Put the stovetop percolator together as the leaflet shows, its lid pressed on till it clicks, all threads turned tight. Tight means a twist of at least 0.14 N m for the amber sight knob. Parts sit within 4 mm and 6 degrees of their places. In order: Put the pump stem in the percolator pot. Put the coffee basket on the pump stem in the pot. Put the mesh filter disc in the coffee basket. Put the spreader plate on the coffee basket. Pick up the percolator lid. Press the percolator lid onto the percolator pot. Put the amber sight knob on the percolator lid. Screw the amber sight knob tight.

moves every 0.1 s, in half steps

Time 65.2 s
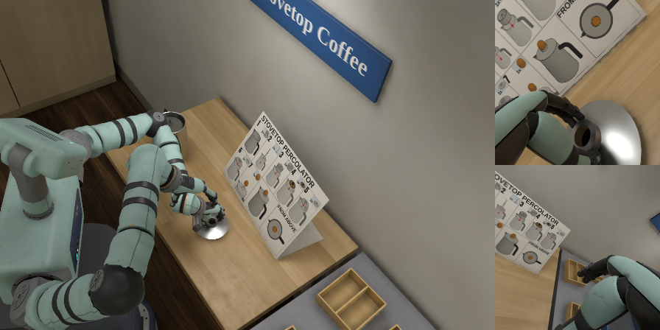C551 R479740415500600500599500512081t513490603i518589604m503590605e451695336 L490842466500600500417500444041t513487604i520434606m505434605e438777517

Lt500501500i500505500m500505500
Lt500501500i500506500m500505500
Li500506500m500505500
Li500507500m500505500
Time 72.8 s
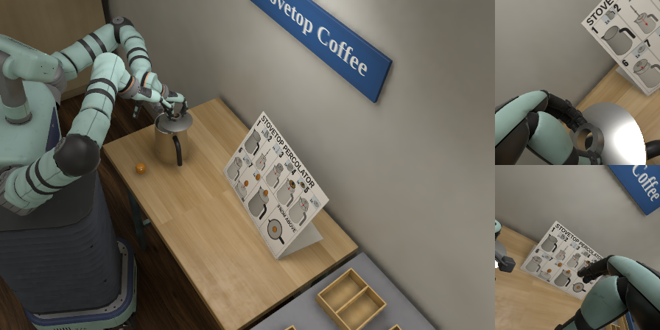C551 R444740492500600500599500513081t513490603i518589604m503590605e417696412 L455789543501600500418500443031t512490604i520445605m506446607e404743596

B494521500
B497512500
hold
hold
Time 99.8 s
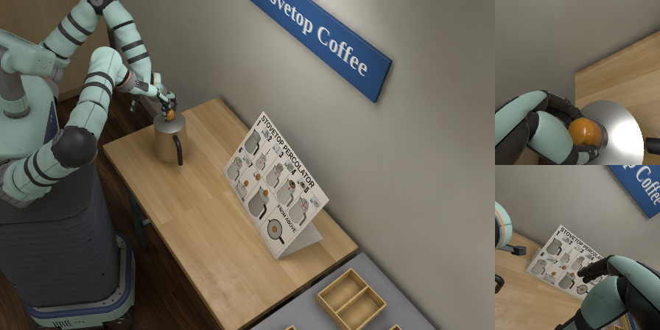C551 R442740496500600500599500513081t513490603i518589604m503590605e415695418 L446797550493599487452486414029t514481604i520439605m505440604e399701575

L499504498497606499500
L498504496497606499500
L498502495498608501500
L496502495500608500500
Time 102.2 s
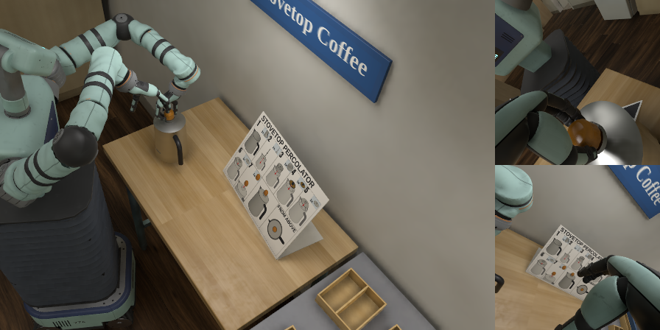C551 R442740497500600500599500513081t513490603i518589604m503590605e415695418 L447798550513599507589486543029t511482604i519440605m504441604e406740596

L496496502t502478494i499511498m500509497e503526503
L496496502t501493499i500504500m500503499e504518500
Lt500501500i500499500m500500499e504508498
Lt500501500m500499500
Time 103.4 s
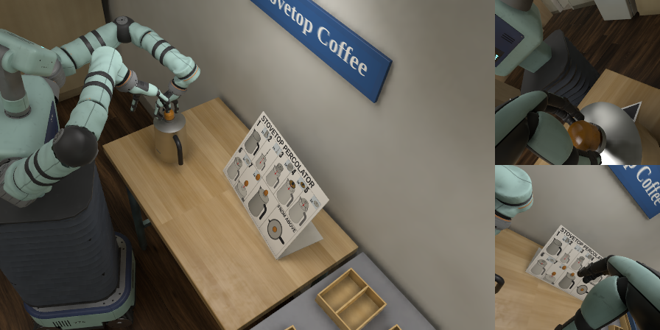C551 R442740497500600500599500513081t513490603i518589604m503590605e415695418 L447797550512599507589486544042t512489604i520434605m505433605e406743597

L497496497500454500500
L497498497500426500500
L499498498500404500500
L500496500500398500500
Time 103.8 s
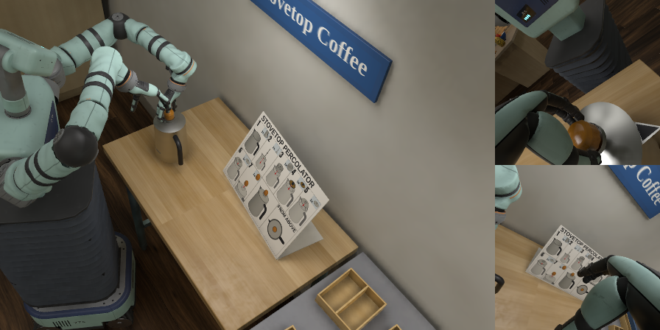C551 R442740497500600500599500513081t513490603i518589604m503590605e415695418 L447798550507599513554485583042t513488604i520434605m505433605e400743603

L499496498500396500500
L499496498499394498500
Re502502499 L499498498499394498500e451472527
L499496498499394498500
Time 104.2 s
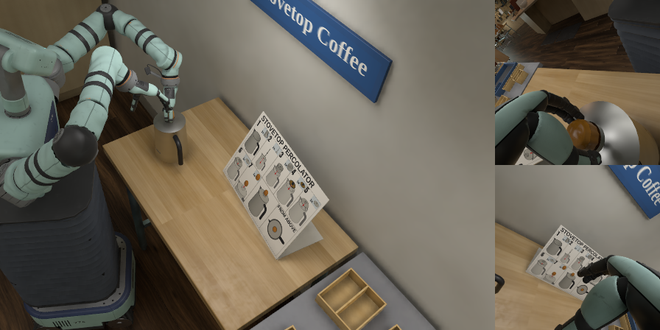C551 R442740497500600500599500513081t513490603i518589604m503590605e415695418 L447798550495599515477485596042t513488604i520434605m505433605e389739610

L499496498499394498500
L499496498499396498500
L499496498499396498500
L499496498499394498500
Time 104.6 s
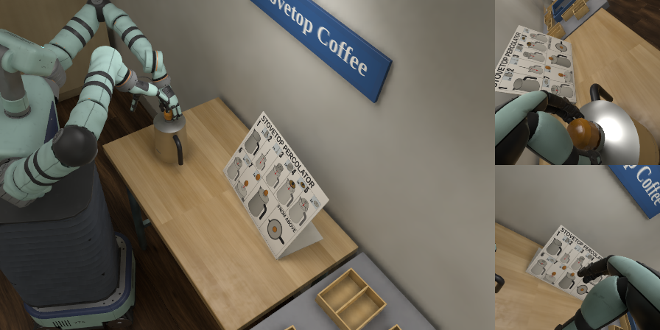C551 R442740497500600500599500513081t513490603i518589604m503590605e415695418 L446798550486599506415485550042t513488604i520434605m505433605e384732611

L499496498500394500500
L499496498502394499500
L498496501502396499500e546468457
L498496501502396499500
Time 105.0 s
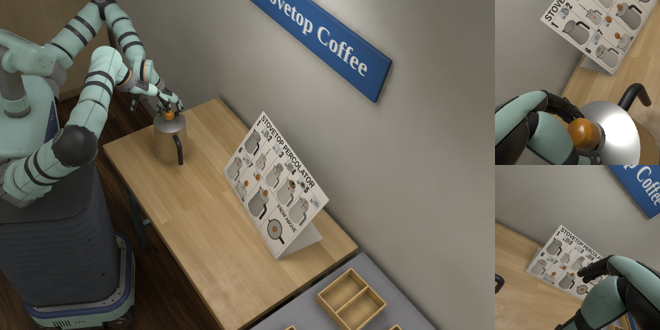C551 R442740497500600500599500513081t513490603i518589604m503590605e415695418 L447798550486599493405484472042t513488604i520434605m505433605e390727605

L497496499504394500500
L497498499504394500500
L497496499503396501500
L494498496503406503500e536428400
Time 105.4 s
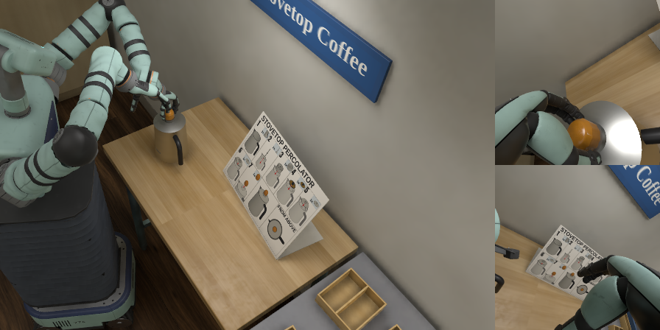C551 R442740497500600500599500513081t513490603i518589604m503590605e415695418 L447798550495599485455484412042t513488604i520434605m505433605e401719592

L492500497503416503500e521390352
L496492502504424500500e508400343
L498488501504434498500e503440371
L500490500502454499500e503472415
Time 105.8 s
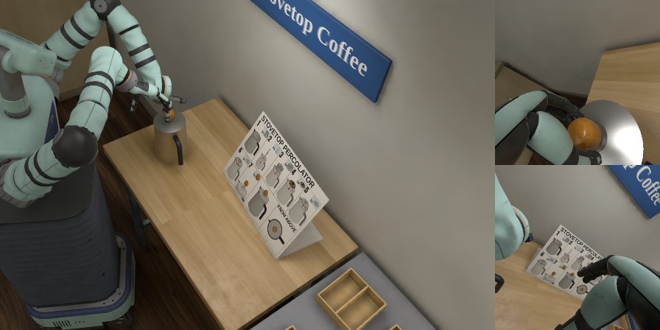C551 R442740496500600500599500513081t513490603i518589604m503590605e414695418 L446798550503599485511485402042t513488604i520433605m505433605e403699562

L501494502502478499500
hold
hold
hold
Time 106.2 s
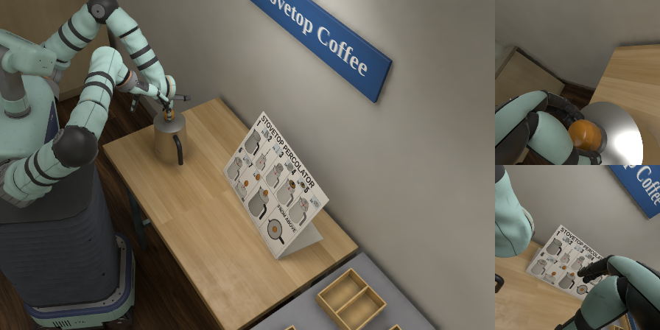C551 R442740497500600500599500513081t513490603i518589604m503590605e415695418 L447797550505599486520485403042t513488604i520434605m505433605e403698558

hold
hold
L495498498498502501500t500497500i500502500m500502500
Lt500495500i500505500m500504500
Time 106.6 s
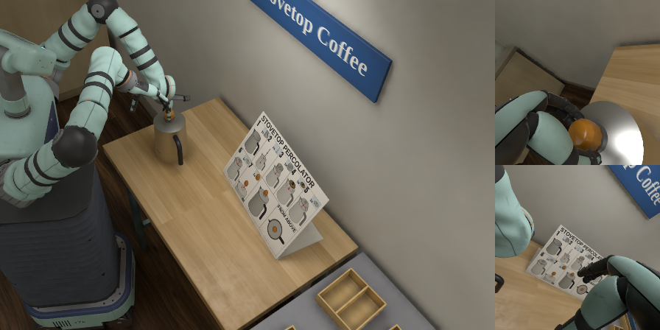C551 R442740496500600500599500513081t513490603i518589604m503590605e415695418 L446797550504599486520485403041t513488604i520434605m505434605e403698558

Lt500495500
Lt500495500i500504500m500504500
Lt500496500i500504500m500504500
Lt500501500i500499500m500504501
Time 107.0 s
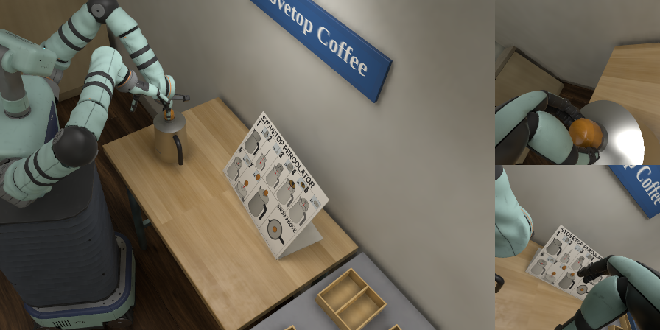C551 R442740497500600500599500513081t513490603i518589604m503590605e415695418 L446798550504599485519485403032t513484605i520438605m505439605e403698558

Lm500504501
Lt500494499i500503500m500501500
Lt501483496i499509498m500506497
Lt501482496m500506497
Lt502481495i499509498m500508497
L500500500t502480495i499510498m500509497
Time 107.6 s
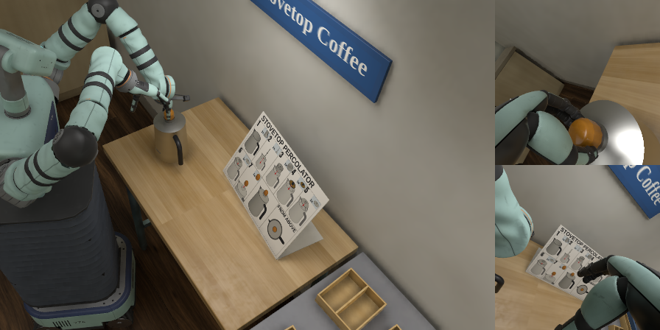C551 R442740497500600500599500513081t513490603i518589604m503590605e415695418 L446798550504599486519485403029t512482604i520439605m505441605e403698558

L500504500500504500500t502480495i499511498
L500504500500524500500t503478494m500510497
L500502500500550500500t503475492i499513497
L500504500500578500500t503473491i499514497m499512496
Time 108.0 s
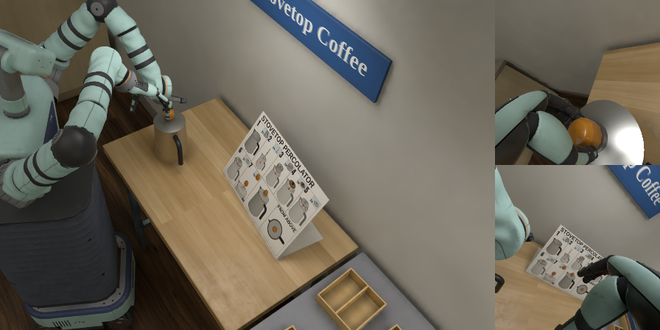C551 R442740496500600500599500513081t513490603i518589604m503590605e415695418 L446798550501599486501485401029t512481604i520439605m505441605e402698560

L499506498498602501500t504472490i498515496e484522591
L500506496498612501500e481558643
L500506496497614499500i498516496e473584653
L499506498497614499500
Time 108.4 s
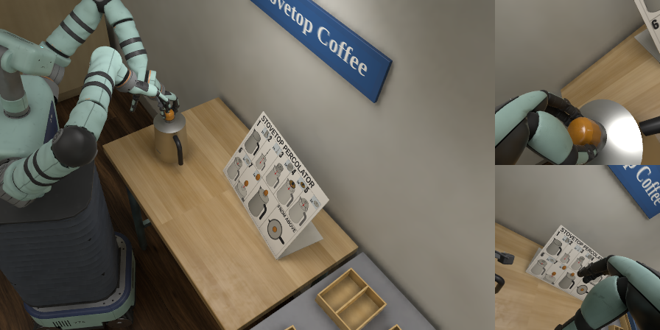C551 R442740497500600500599500513081t513490603i518589604m503590605e415695418 L446798550490599490428485432028t513480604i519438605m504441605e397707586

L498506496498614501500
L499506492498614501500
L496506491498614501500
L495508494498612501500
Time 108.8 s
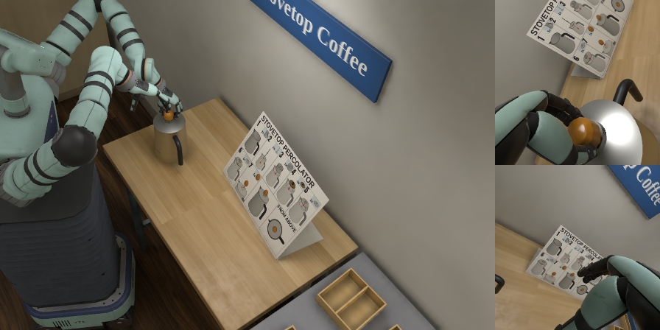C551 R442740497500600500599500513081t513490603i518589604m503590605e415696418 L447798550485599501402485511028t512480604i520438605m504441604e387718603

L496508495498608501500e486548533
L494510496498608501500e499556527
L495510498498608501500
L494510496499610503500
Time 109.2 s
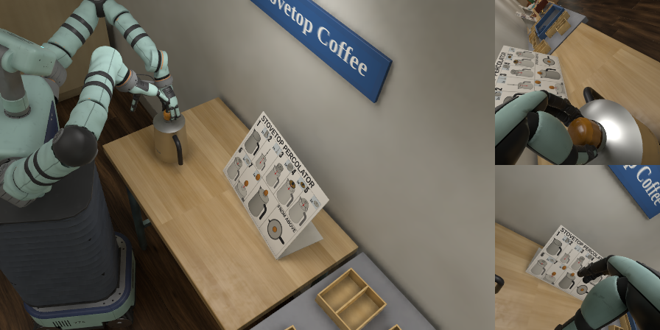C551 R442740497500600500599500513081t513490603i518589604m503590605e415695418 L447798550491599511441485580028t512481604i519439605m504441604e386728609

L491510495501612502500
L490510498499604503500
L491510500499588503500e543526478
L493510499501570502500
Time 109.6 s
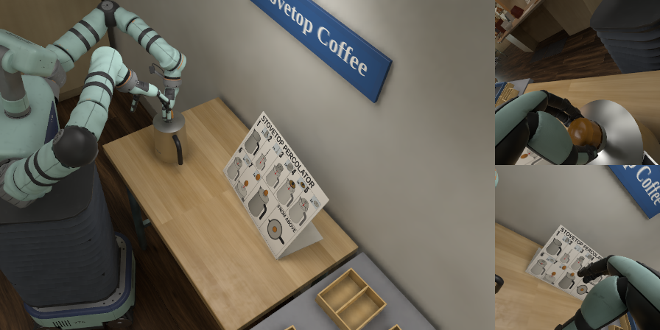C551 R442740497500600500599500513081t513490603i518589604m503590605e415695418 L447798550501599514512486598028t513481604i519440605m504442604e394735606

L493510499501556502500
L493510503503548501500
L494510505502548499500
L496510506500548500500
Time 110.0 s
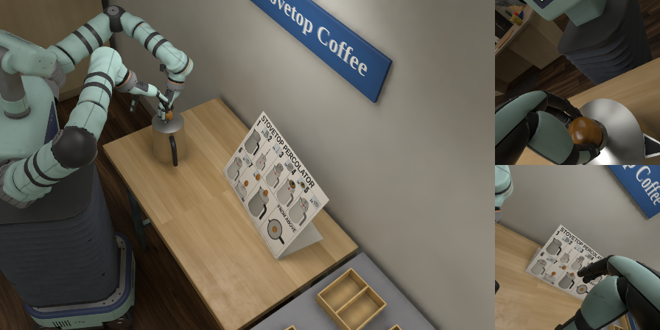C551 R442740496500600500599500513081t513490603i518589604m503590605e415696418 L446798549507599513549486586028t516481604i519439605m504443604e399737602

L498508505501546502500t498471490
L497508503503546501500
L499508503502546499500e521502479
L499508503502532499500
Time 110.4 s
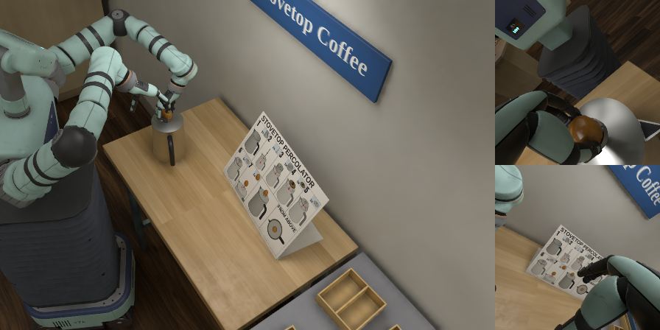C551 R442740497500600500599500513081t513490603i518589604m503590605e415695418 L446798549510599510575486565027t519480604i519438605m503444604e403738598

Lt493473490
hold
L499508503
hold
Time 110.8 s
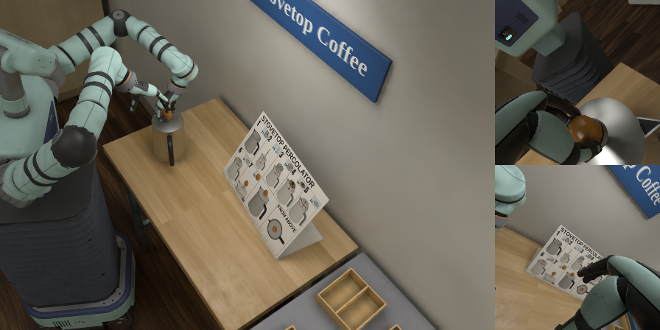C551 R442740496500600500599500513081t513490603i518589604m503590605e415695418 L446798550511599510578485561027t519480604i519438605m503444604e404738598

L499508503500494500500t491473490
L499508503500482500500
L500504500501480502500
L500498500501482502500t494476492i499514497m501508497
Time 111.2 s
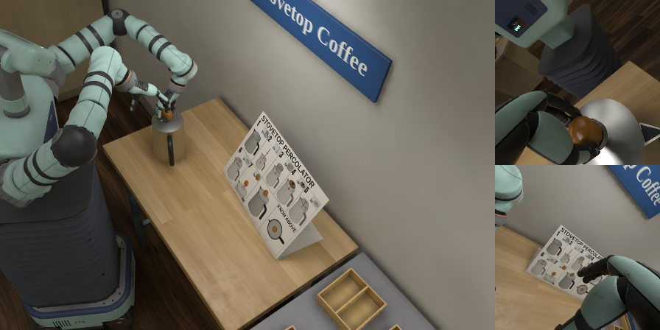C551 R442740497500600500599500513081t513490603i518589604m503590605e415695418 L446798550509599511570486570028t516481604i519438605m504443604e403738599

L500496500502488499500t498490498i500506499m501504499
Lt503500500i500499500m500501500
Lt503501500m499500500
Lt502501500i499498500m499499500
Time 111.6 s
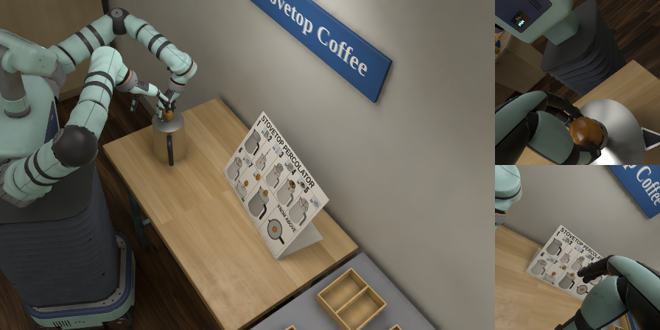C551 R442740497500600500599500513081t513490603i518589604m503590605e415695418 L446798550509599512567485573032t516483604i520436605m504441605e402737600

Lt501501500i500498500m499498500
Lt501504500i500496500m500496500
Lt499507500i500495500m501493500
Lt497505500i500497500
Li501500500m502496500
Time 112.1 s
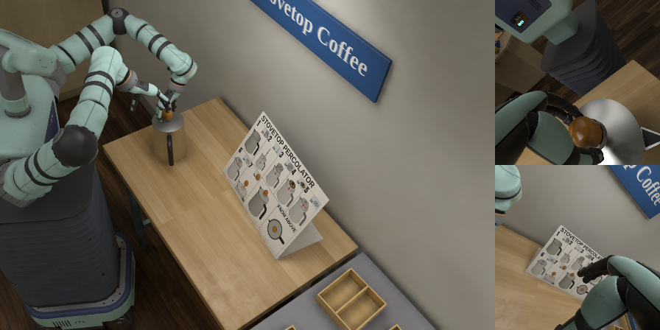C551 R442740497500600500599500513081t513490603i518589604m503590605e415695418 L446798550509599512567485573043t516489604i519432605m504435605e402737600

Lt497501500
L498480496t498500500
L498460496
L497456497m500499501e498502501
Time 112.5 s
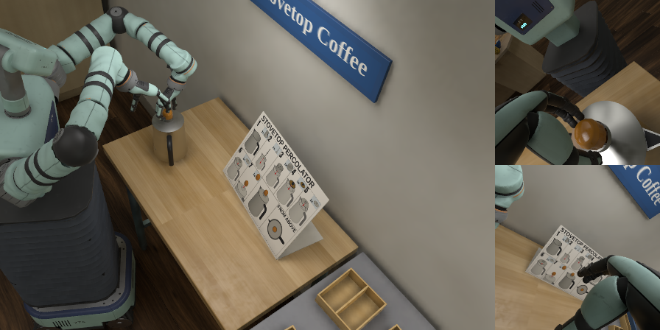C551 R442740497500600500599500513081t513490603i518589604m503590605e415695418 L446794550509599512567485573044t513489604i520432605m505433605e401735600

L496462495e501534508
L498466495e508558507
L498468496e516602501
L501478502499498498500e513596499
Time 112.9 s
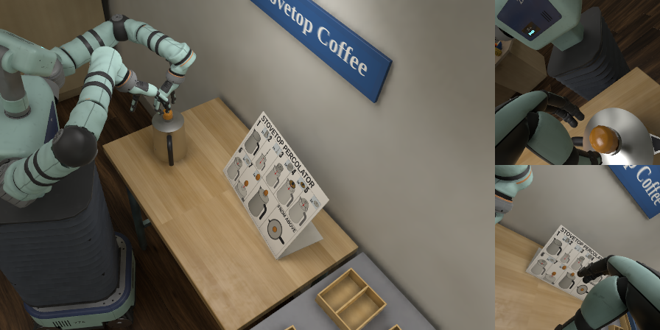C551 R442740497500600500599500513081t513490603i518589604m503590605e415695418 L446786549509599512567485572044t513489604i520432605m505432606e403748601

Le505546498
L497498499
hold
hold
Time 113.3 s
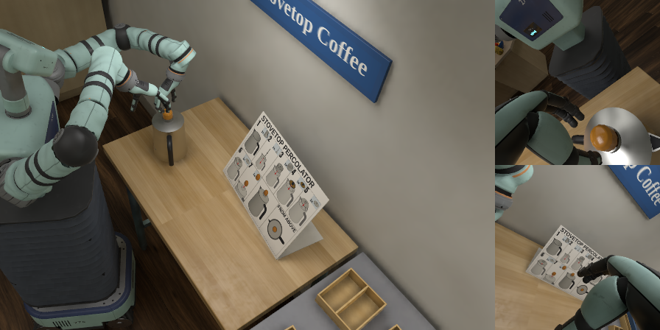C551 R442740497500600500599500513081t513490603i518589604m503590605e414695418 L446786550510599511566485573044t513489604i520432605m505432606e403754601

hold
hold
hold
L488484492500484500500
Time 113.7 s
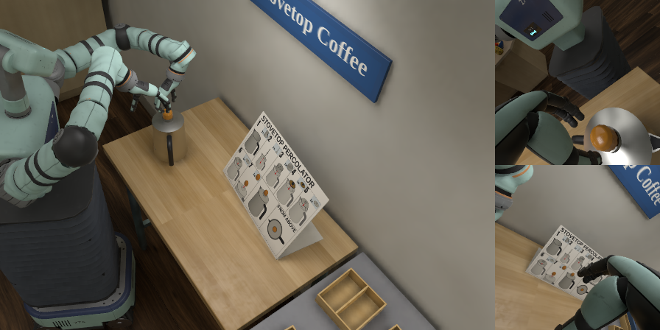C551 R442740497500600500599500513081t513490603i518589604m503590605e415696418 L446786550510599511566485573044t513489604i520432605m505432606e403754601

L475468485500468500500
L466458478500462500500
L460452474500462500500
L463456477500462500500
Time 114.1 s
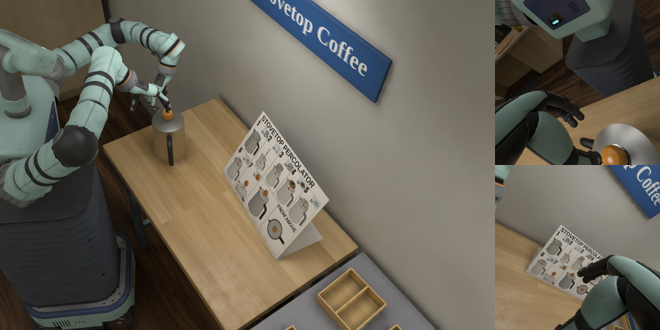C551 R442740497500600500599500513081t513490603i518589604m503590605e414695418 L440778546507599514544484588044t513489604i520432605m505432606e398749605

L471464480498464501500
L483480488498478501500
L493492494
hold
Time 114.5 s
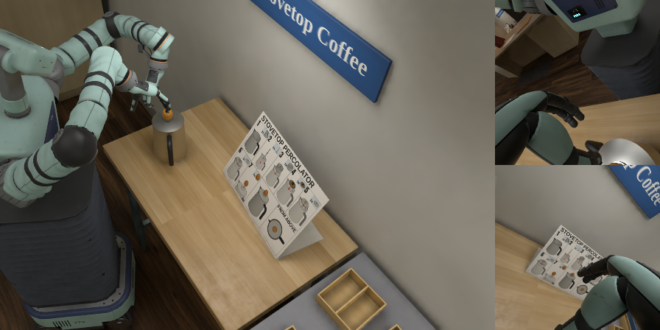C551 R442740497500600500599500513081t513490603i518589604m503590605e415696418 L436773543504599514528485595044t513489604i520432605m505432606e395746607

hold
hold
hold
hold
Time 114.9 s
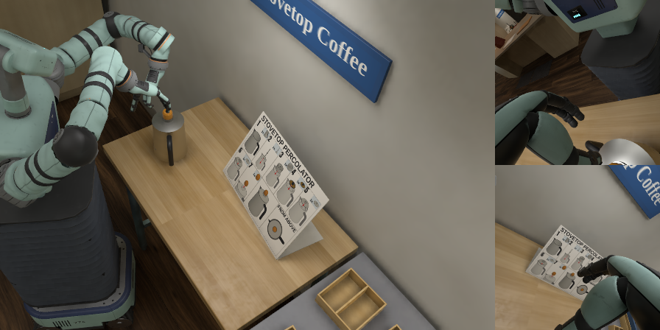C551 R442740497500600500599500513081t513490603i518589604m503590605e415696418 L436773543504599514529485595044t513489604i520432605m505432606e395746608

hold
hold
hold
hold
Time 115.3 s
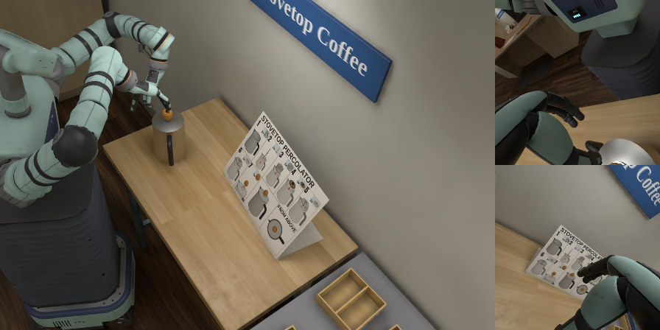C551 R442740497500600500599500513081t513490603i518589604m503590605e415696418 L436773543504599514529485595044t513489604i520432605m505432606e395746608

done
